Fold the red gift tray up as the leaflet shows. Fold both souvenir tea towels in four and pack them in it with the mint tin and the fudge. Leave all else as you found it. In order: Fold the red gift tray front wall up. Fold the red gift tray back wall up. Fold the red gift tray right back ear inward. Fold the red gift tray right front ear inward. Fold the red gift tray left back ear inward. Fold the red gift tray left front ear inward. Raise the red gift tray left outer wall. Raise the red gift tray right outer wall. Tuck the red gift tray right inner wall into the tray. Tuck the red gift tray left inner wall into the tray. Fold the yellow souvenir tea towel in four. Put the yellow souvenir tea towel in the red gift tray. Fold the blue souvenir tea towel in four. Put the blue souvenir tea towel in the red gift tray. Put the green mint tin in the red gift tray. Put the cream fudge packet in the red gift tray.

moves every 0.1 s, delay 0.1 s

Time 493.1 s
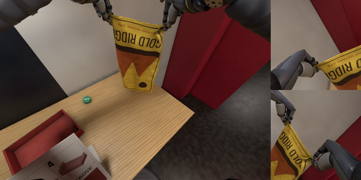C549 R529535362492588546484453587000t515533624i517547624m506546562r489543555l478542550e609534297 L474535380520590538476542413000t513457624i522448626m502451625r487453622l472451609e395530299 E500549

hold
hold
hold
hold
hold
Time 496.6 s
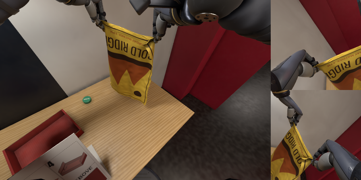C549 R517538342493590542486457589000t515532625i517547624m506546563r489543555l478542550e602528301 L468539370517595527459531414000t513457624i522448626m502451625r487453622l472451609e389532294 E500549

R483504472t502518494i503484492e482488506 L491504486496507503500
R483504473498501500500e481484504 L492504487496507503500
R484504473497501499500t502521493i504480490e482475498 L492505487495507504500
R484504473497501499500t503524491i505477488e483467492 L491504486495506504500
R484503472498501500500t503528489i505474486e483464488 L491503486496506504500
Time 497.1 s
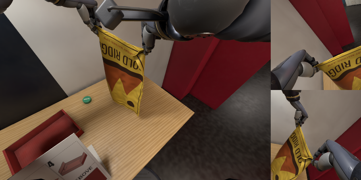C549 R508541327495592538487461591000t515533624i517548624m506546563r489543555l478542550e592519303 L463541362513598517446521419000t513457624i522448626m502451625r487453622l472451609e386533291 E500549

R484504472498501500500t503531487i506471483e482467488 L491503486496507504500
R484504472497500499500t504534484i507468480e480470488 L491504487496507503500
R484504472497500499500t504535483i507467478e478472488 L491505488496506503500
R485504474e477479491 L491504489496506504500
R491503483498500500500 L494502493
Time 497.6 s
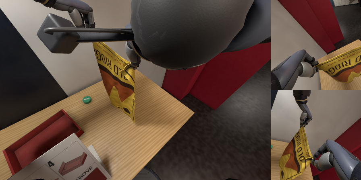C549 R499543313496594535488465593000t515533624i517547624m506546563r489543555l478542550e581502297 L459543354508599509435512425000t513457624i522448626m502451625r487453622l472451609e383534288 E500549

hold
R502500499499500500500 L499500502500500500500
hold
hold
hold
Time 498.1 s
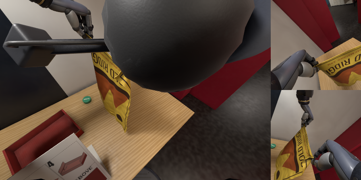C549 R497544309496594534489466593000t515533624i517548625m506546563r489543555l478542550e577499296 L457544352506600506432509428000t513457624i522448626m502451625r487453622l472451609e382534287 E500549

hold
hold
hold
hold
Ri507466478
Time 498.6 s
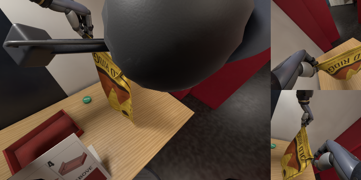C549 R497544309496594534489466593000t515533624i517548625m506546563r489543555l478542550e577499296 L457544352506600506432509428000t513457624i522448626m502451625r487453622l472451609e382534287 E500549

hold
hold
hold
hold
hold
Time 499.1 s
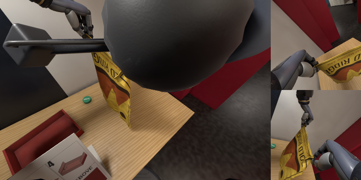C549 R497544309496594534489466593000t515533624i517548625m506546563r489543555l478542550e578499296 L457544352506600506432509428000t513457624i522448626m502451625r487453622l472451609e382534287 E500549

hold
hold
hold
hold
hold
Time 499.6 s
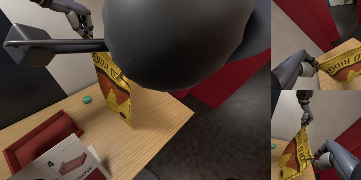C549 R497544309496594534489466593000t515533624i517548625m506546563r489543555l478542550e578499296 L457544352506600506432509428000t513457624i522448626m502451625r487453622l472451609e382534287 E500549

hold
hold
hold
hold
hold
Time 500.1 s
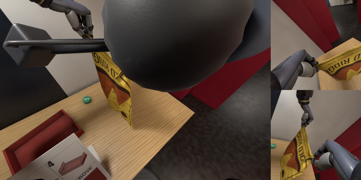C549 R497544309496594534489466593000t515533624i517548625m506546563r489543555l478542550e578499296 L457544352506600506432509428000t513457624i522448626m502451625r487453622l472451609e382534287 E500549

hold
hold
hold
hold
hold
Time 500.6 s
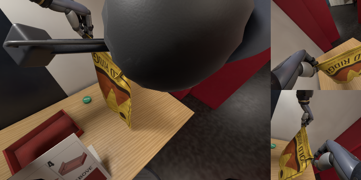C549 R497544309496594534489466593000t515533624i517548625m506546563r489543555l478542550e577499296 L457544352506600506432509428000t513457624i522448626m502451625r487453622l472451609e382534287 E500549

hold
hold
hold
hold
hold
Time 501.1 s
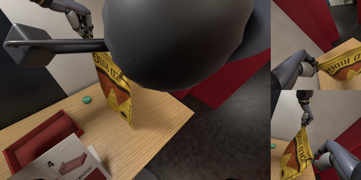C549 R497544309496594534489466593000t515533624i517548625m506546563r489543555l478542550e577499296 L457544352506600506432509428000t513457624i522448626m502451625r487453622l472451609e382534287 E500549

hold
hold
hold
hold
hold
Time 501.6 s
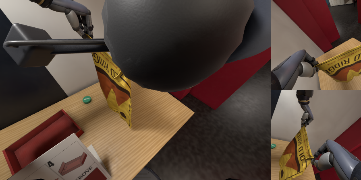C549 R497544309496594534489466593000t515533624i517548625m506546563r489543555l478542550e577499296 L457544352506600506432509428000t513457624i522448626m502451625r487453622l472451609e382534287 E500549

hold
hold
R501505500500501500500e498497498 L499505502500498500500
R501510500500503500500e495494497 L500510502500497500500
R500512500500503499500e494494496 L500513502500497500500
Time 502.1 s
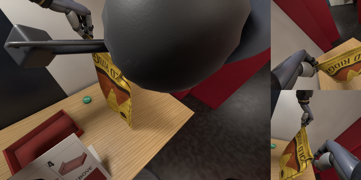C549 R497545309496594534490466593000t515533624i517548625m506546563r489543555l478542550e577499296 L457545352506600506432509427000t513457624i522448626m502451625r487453622l472451609e382534287 E500549

R500512500500503499500e493495496 L499513502500497500500
R501513500499503500500e493497499 L500513502500497500500
R502513501499503500500e494501503 L501512502
R507513506499502500500 L506513506501498499500
R512514511 L511513511502499498500
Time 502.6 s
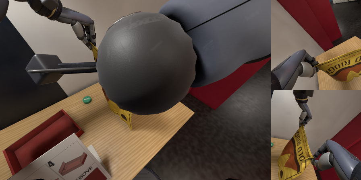C549 R497552310499594534496466594000t515533624i517548625m506546563r489543555l478542550e574498295 L458552352505600507435509424000t513457624i522448626m502451625r487453622l472451609e381537287 E500549

R515513513498500500500 L513513514
R515513513 L514513515502499499500
R515513512498500500500 L514513514502499498500
R515514513498500499500 L513514514502500498500
R517518516497499499500 L516518517503500498500
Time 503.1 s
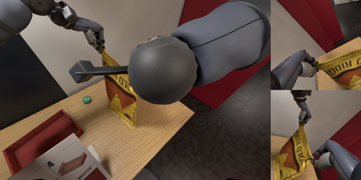C549 R503558315499595532497468595000t515533624i517548624m506546563r489543555l478542550e581503297 L465558358508599509436512424000t513457624i522448626m502451625r487453622l472451609e384539291 E500549

R522523519497499500500 L520522520504499497500e510507512
R525525521497500500500 L523525522504499497500e512507513
R525525522497500500500 L524525523504500497500
R524525521497499500500 L523525522504500497500
R524524521497499499500 L521524521504499496500
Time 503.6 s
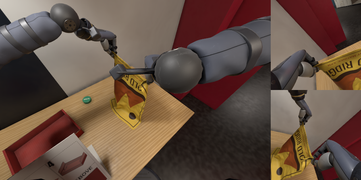C549 R514570325499596527497473596000t515533624i517548624m506546563r489543555l478542550e594514299 L476570368512598515437519425000t513457624i522448626m502451625r487453622l472451609e390544298 E500549

R524524521497500499500 L521524521504499496500
R524524521497500500500 L522524522504500497500
R525524521497500500500 L522524522505500497500
R525524522497500499500 L522524522505499497500
R525524521497499499500 L522524522504499496500
